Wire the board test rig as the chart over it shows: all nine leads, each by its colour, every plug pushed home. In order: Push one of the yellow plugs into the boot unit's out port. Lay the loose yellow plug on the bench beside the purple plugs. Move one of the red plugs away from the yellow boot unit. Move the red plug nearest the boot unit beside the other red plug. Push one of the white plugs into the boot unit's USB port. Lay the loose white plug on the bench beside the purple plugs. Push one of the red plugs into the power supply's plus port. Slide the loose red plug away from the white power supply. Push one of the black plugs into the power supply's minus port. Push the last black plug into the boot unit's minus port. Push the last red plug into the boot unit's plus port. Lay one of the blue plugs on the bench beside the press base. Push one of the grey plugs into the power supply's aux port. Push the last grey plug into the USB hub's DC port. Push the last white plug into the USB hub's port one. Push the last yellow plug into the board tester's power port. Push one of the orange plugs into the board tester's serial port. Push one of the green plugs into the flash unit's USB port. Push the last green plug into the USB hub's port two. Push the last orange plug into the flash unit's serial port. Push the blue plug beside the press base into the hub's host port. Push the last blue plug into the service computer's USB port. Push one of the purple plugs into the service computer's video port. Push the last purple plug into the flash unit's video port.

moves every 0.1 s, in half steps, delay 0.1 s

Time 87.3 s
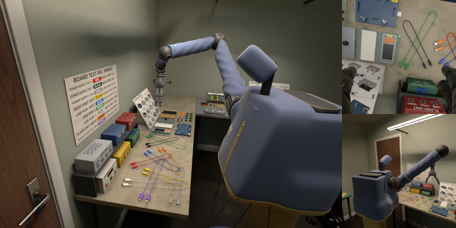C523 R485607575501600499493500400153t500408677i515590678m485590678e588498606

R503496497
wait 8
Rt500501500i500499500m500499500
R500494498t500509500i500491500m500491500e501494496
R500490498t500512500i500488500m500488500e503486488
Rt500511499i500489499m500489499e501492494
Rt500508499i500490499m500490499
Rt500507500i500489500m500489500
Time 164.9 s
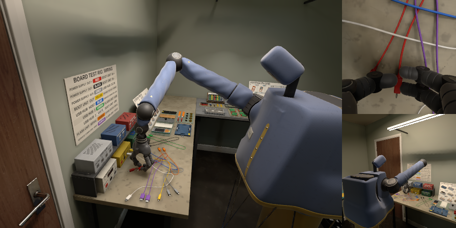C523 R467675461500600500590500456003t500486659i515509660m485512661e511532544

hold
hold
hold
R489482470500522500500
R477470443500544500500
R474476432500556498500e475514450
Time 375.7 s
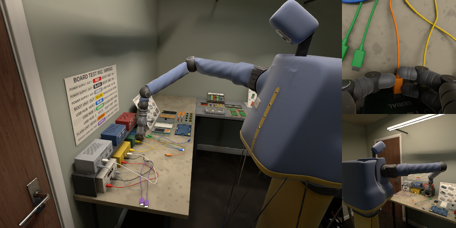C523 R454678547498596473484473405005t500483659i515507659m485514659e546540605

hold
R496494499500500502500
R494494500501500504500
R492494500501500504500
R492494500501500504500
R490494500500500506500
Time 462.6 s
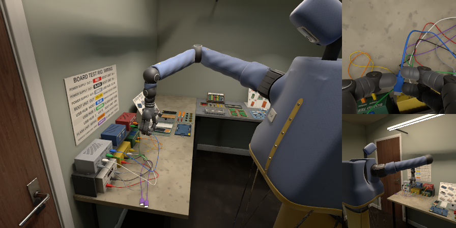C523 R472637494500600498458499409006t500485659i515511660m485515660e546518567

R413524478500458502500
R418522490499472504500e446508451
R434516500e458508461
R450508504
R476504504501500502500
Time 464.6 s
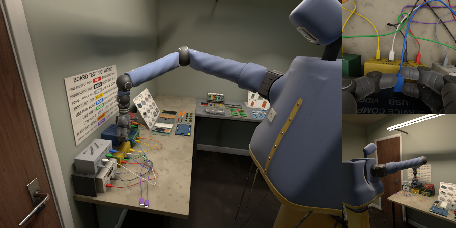C523 R437647492500600496490496401006t500485659i515511660m485515661e525522548

hold
hold
R494494499500500502500
R490494500501500504500
R488494499
R486494499
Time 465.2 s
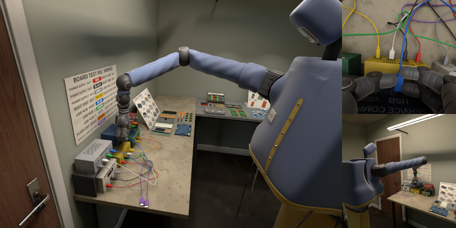C523 R436647492499600497490497401006t500485659i515511660m485515661e524522548

R488494499500500502500
hold
hold
R500494498
R502496499
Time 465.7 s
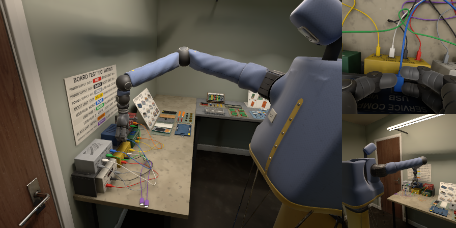C523 R435647492498600497490496401006t500485659i515511660m485515661e524523548

R505496497
hold
hold
R500496498
Ri500487492
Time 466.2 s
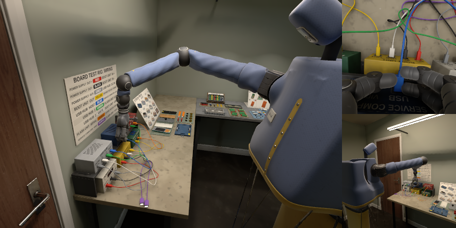C523 R435647492498600497490496401006t500485659i515511660m485515661e525523548

Rt500512492i500492495m500489494
Rt500502497i500501498m500498497
R500496498t500494500i500508500m500504499
Rt500493500i500509500m500505499
Rt500492501i500508501m500505500
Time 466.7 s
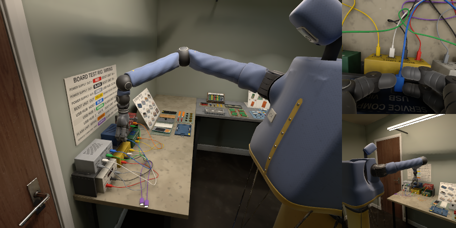C523 R435647492498600497490496401011t500483658i515515659m485517660e525523548

Rt500497500
Ri500501500m500503501
R501494496
R505484497m500502501
R511472497502502500500e504486501
R524462494505506497500e504478499
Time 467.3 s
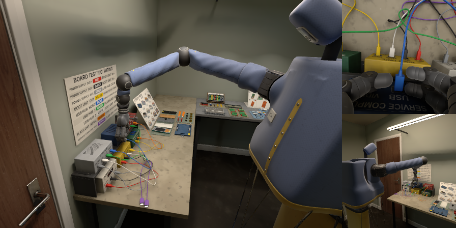C523 R435646492498600497490496401021t500478659i515520660m485521660e525522548

R533458492505510495500m500499500e501480496
R524472494505508497500
Rm500498500
R503500497500500498500m500499500
hold
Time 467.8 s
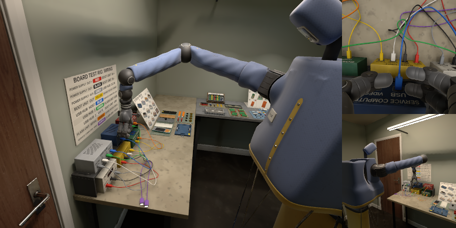C523 R440639491499600500485500401020t500478659i515520660m485521660e527517549

hold
hold
R503494497
R503494497
hold
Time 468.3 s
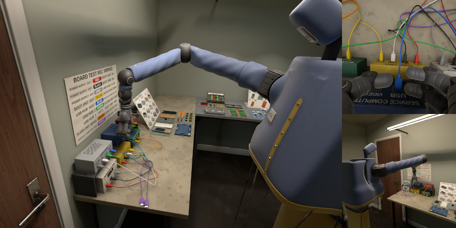C523 R440639491500600500485500401020t500478659i515520660m485520660e526517548

hold
R539498491t500498500i500502500m500502500
R578498487
R603494483500494500500t500499500e546500547
R617494476500486500500e548496545
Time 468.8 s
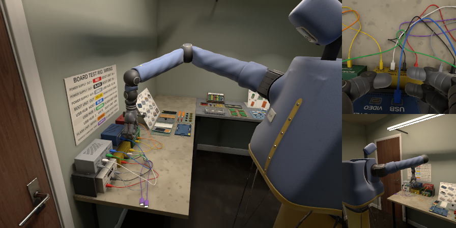C523 R451639489499600500485500401023t500476659i515522660m485522660e530517553

R617494461500474500500e539496534
R611492445500460498500e522494518
R596494423501448496500e499492498
R578500404499440496500e473494475
R548514390499434498500e447496448
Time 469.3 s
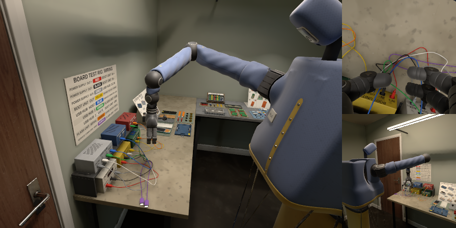C523 R481638475499600500521501402023t500477659i515522660m485522660e538515559

R522530382500430498500
R507540380500428498500
R503542381498428500500
R501540381498430500500e426518407
R501544383500432500500e427520397
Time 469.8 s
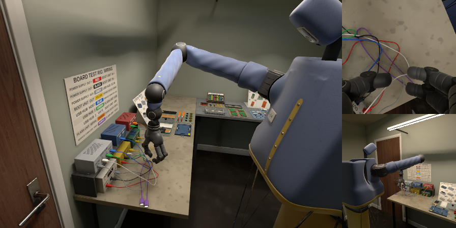C523 R485648443500600500578500437023t500477659i515522660m485522660e518516538

R498552386500434502500e435530399
R494562393498440501500e443540405
R489568411498450501500e454542414
R488570425498458501500e463548427
R488560441498470501500
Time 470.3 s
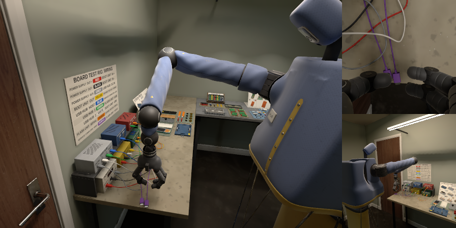C523 R483663417500600501599500485023t500477659i515522660m485522660e500523509

R490542458500482502500
R495522478500492502500
R500504492
R502498499
hold
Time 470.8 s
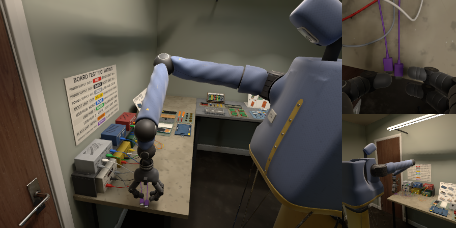C523 R481673407500600500600500502023t500477659i515522660m485522660e495531498

hold
hold
R500498498
R500500500
hold
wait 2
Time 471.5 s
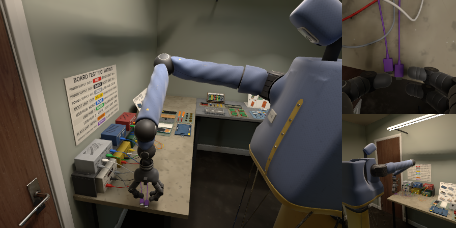C523 R481674407500600500600500502023t500477659i515522660m485522660e495531498

R507508496499494512500
R512518495500490523500
R513524497499494527500
R507524498498498526500
R504522499499500518500
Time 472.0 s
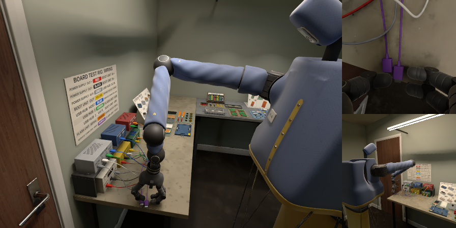C523 R482677407487599499599513506023t500477659i515522660m485522660e495533498

R502518499500500510500
R502514499
R502510499e499506498
R505504497e499504498
R511502499e501506504
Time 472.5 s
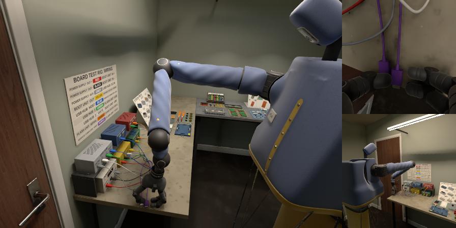C523 R482683407477597498597523506023t500477658i515522660m485522660e494537497

R513500499501500496500
R513500499502500490500
R515500500502500484500
R518498501501500482500t500499501
R521496499501500488500
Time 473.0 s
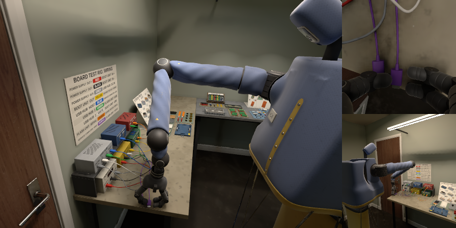C523 R486683407486599499599514506023t500477658i515522660m485522660e494537497

R521492499500500494500
R512476501500500492500
R501458504501500486500
R494456509501500486500
R491464512501500488500
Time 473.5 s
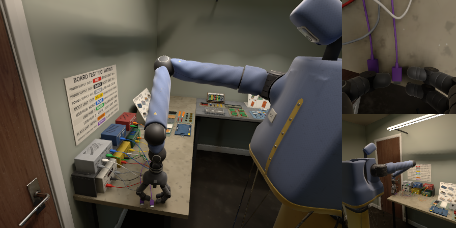C523 R488677408496600499600504506024t500476659i515522660m485522660e495534500

R494478509t500501499
Re501492502
hold
R500498498
R500500498
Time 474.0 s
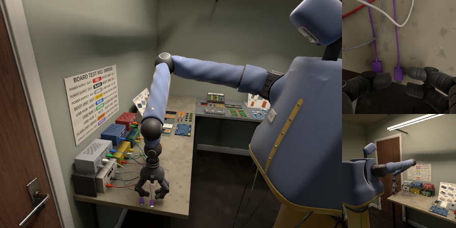C523 R487674410500600500600500506023t500477658i515522660m485522660e496530501

R502512499500494500500
R502526499500488500500
R500530498500490500500
R501526496
R503520497
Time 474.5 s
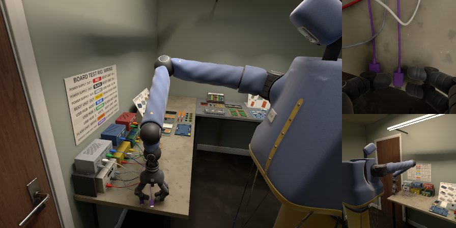C523 R487679410500600500599500513023t500477658i515522660m485522660e496533501

R504516499
R514508501
R524500502
R516500500
R505504497
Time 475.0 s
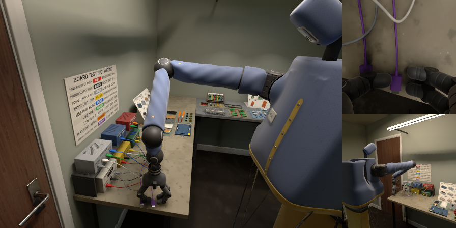C523 R490682410500600499599500513023t500477658i515522660m485522660e496537501

hold
hold
R498500500t500499501
R496500499t500503501i500496500m500496500
Rt500504501i500495500m500495500
Rt500504501i500495500m500495500
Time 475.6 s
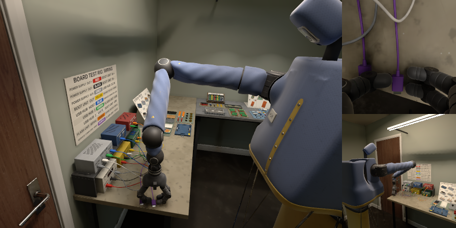C523 R489683410500600499599500513021t500478658i515522660m485521660e496537501

Rt500504500i500495500m500495500
Rt500498500i500495500m500500499
Ri500495500
Ri500495500m500501500
Ri500495500
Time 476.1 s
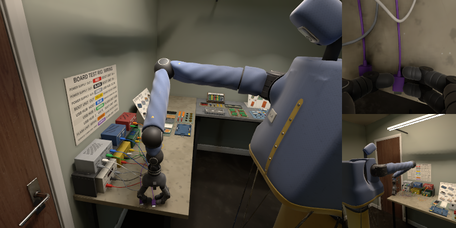C523 R489683410500600499599500513014t500480658i515514660m485518660e496537501

Ri500495500
Rt500501500i500500499
Rt500504499i500499499m500497499
hold
Rt500504499i500498499m500496499
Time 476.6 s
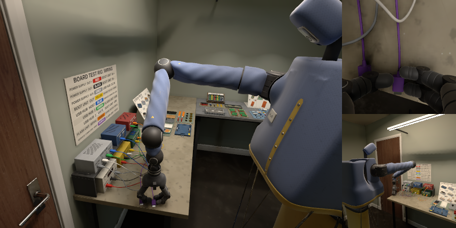C523 R489683410500600499599500513012t500480658i515510660m485518660e496537501

Rt500504499i500497499
R502496499i500496498m500496498
R502488499t500505498i500495498m500495498
R500480498t500506497e500482498
R500474498i500494497m500495498e501478496
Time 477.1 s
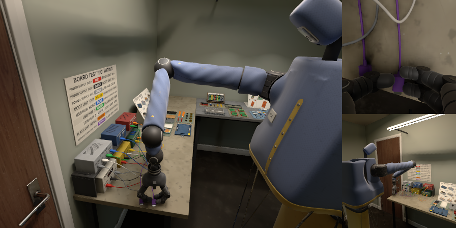C523 R489682410500600500599500513010t500482658i515510660m485517660e496537501

R503470497e503482505
R502468499t500508496i500493496m500494497
R500468498
R502482499
hold
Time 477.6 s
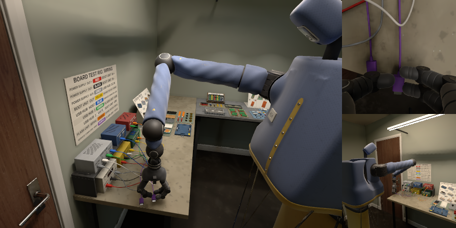C523 R489674410500600499599500513009t500482659i515510660m485517660e496530502

Rt500509495i500491495m500493497
hold
R506496500t500510495m500492497
R533494508502506500500
R563492520502512500500t500511494i500490494m500491496
R584492534500520500500
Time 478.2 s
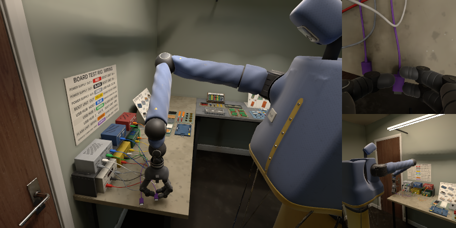C523 R494674412500600500600500509009t500482659i515510660m485517660e497530503

R594490546500524500500t500512493i500489493m500490495e521502555
R585490565500528500500e530502567
R573490580500532498500t500513492i500488493e542500589
R561492592500534498500e551498600
R552490598500536498500t500514492m500489495e562496606
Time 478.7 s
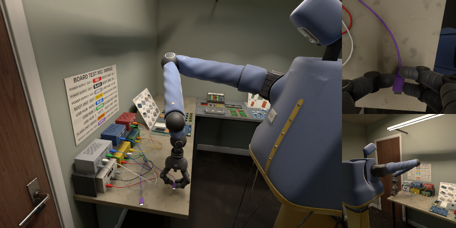C523 R515672427500600500599500486009t500482659i515510660m485517660e504531520

R544486602500538498500e574496609
R536478602502540499500t500515491i500487492m500488494e584490616
R520466602502542499500e592480608
R503458602502542499500e604470611
R495454602502544499500t500516490i500486491m500487493e610474602
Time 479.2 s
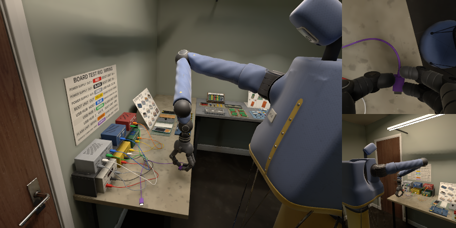C523 R525666459500600499585500447009t500482659i515510660m485517660e525527550

R492452599502544499500e614476595
R480448594502544500500t500517489i500485490m500486493e610478579
R466444586502544500500e602492569
R442444568502544499500
R420444548502544499500
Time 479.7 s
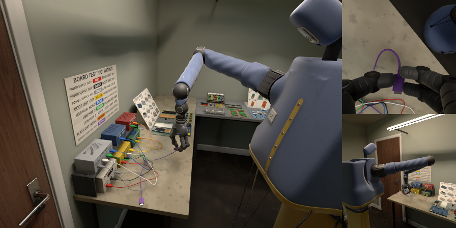C523 R520653483499600499559500419009t500482659i515510660m485517660e556522574

R407442534502542499500
R405444532502540499500e494476492
R405448532502538500500e487474486
R404456529501538502500e478478480
R400476522501536502500e463492474
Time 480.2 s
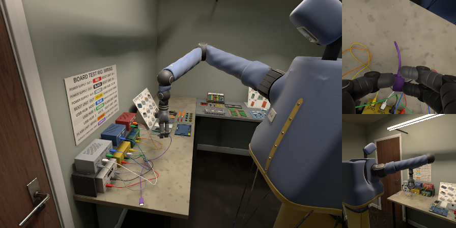C523 R492638496501600500518499402009t500482659i515510660m485517660e558515574

R393496514502532500500e447502466
R390512510502528500500e441508463
R393520508501526502500e438516458
R401522508501520502500e442516459
R411520509501514502500e446518460
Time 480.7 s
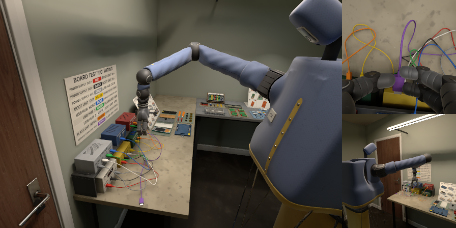C523 R462640500502600500489500401009t500482659i515510660m485517660e543515564

R428516507e457516466
R447510505e468512473
R473504501e484508488
R494500499e495506497
hold
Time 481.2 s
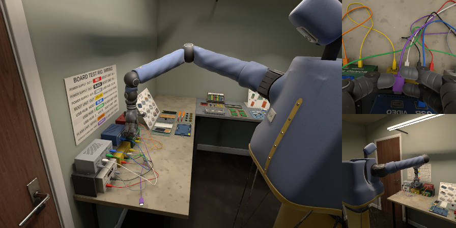C523 R447643502501600500485500401009t500482659i515510660m485517660e533517555

R503496497500500502500
R499498498
R488500499
R479500501
R477502502
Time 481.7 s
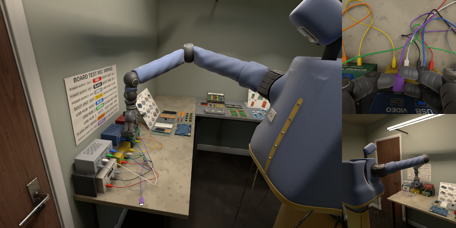C523 R445644502500600500485500401009t500482659i515510660m485517660e532517555

R479502501
R485504500
R492504500501500502500
R494502499
R494500499
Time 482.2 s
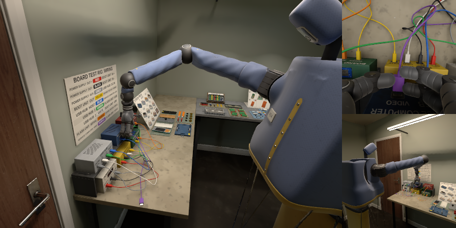C523 R440646503500600500485500401009t500482659i515510660m485517660e530519552

R494500499
R496498499
R496496499
R496496499
hold
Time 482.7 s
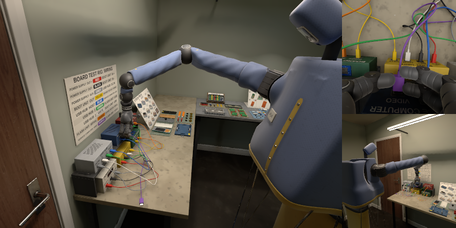C523 R439646504500600500485500401009t500482659i515510660m485517661e529519552

hold
R494496499
R492494500500500502500
R492494500
R490494500501500502500
R488494499t500518489i500485491m500484492
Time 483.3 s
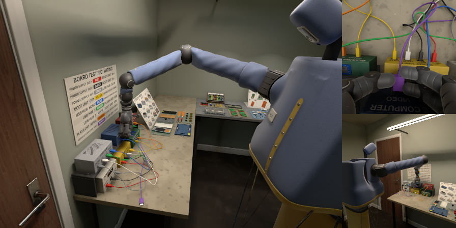C523 R438646504499600500485500401009t500482659i515510660m485517661e528519551

R488494499
R492494500500502502500
hold
hold
R499496498
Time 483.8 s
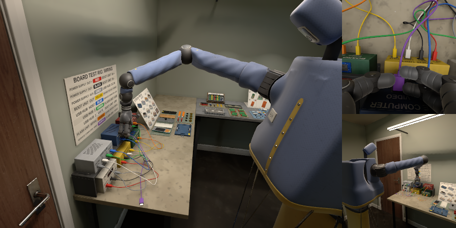C523 R437646504498600500486500401009t500482659i515510661m485517661e528520551

R503496497
hold
hold
hold
R499496498
Rt500513492i500491494m500489494
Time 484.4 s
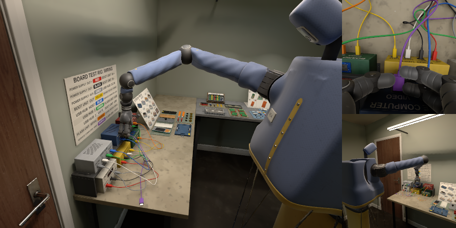C523 R437646504497600500485500401009t500482659i515510661m485517661e529520552

Rt500503496i500503497m500498497
Rt500495499i500511499m500504499
Rt500494500i500513500m500505500
Rt500493501m500506500
Rt500497501i500504501
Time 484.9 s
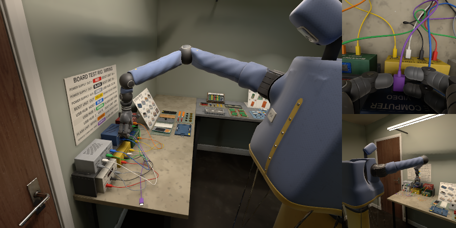C523 R437646504498600500485500401019t500478658i515520660m485519660e529520552

Ri500501500m500506500
R499492496m500505501e494496492
R503482495m500505501
R508470494
R522460493499500496500m500503501
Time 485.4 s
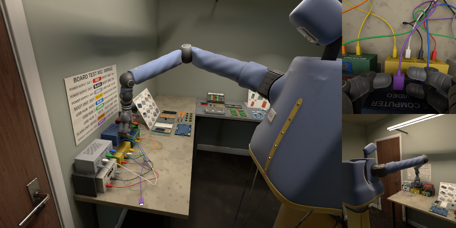C523 R437644504498600500485500401025t500476659i515522660m485524660e529518552

R534458494m500500501
R526470496m500497500
hold
hold
hold
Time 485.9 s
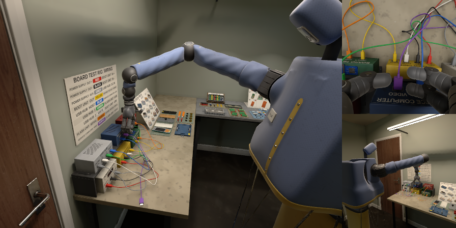C523 R442638503499600500485500401024t500476659i515522660m485523660e532515554

R535498490
R574496486e533500531
R599494484500496500500e546498540
R611494478500490500500e551502544
R611494462500478498500e539502533
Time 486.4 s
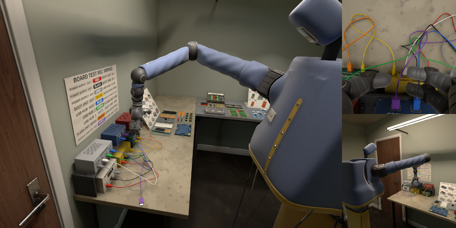C523 R458638500499600500488500401024t500476659i515522660m485522660e540514560

R601492443500464498500e523496516
R584490420500452498500e500490498
R568492404500446498500e477488478
R546502390499440498500e453490457
R527514385499434498500e435498440
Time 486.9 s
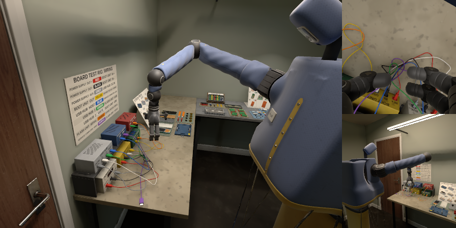C523 R482636481499600501528501404024t500476659i515522660m485522660e543511563

R508526385500432498500e423502429
R498534386500432498500e419508420
R494536385498432500500e423512415
R493536387498432500500e427516414
R493536387498432500500e430518408
